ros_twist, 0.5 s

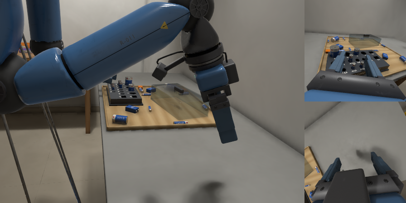R 472 -221 938, 42 -1 -91, -29 -95 -12, 94. L 303 448 857, 92 -36 -14, -37 -93 -2, 59. Base. Camera 224 -622 1121, 23 92 -32, 97 -22 7

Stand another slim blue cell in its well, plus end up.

right_twist: {linear: {x: 0.000, y: 0.000, z: 0.000}, angular: {x: 0.00, y: 0.00, z: 0.00}}
right_gripper: {position: 0.094}
left_twist: {linear: {x: 0.142, y: -0.069, z: 0.070}, angular: {x: 0.71, y: -0.15, z: -0.79}}
left_gripper: {position: 0.059}
cmd_vel: {linear: {x: 0.000, y: 0.000}, angular: {z: 0.000}}
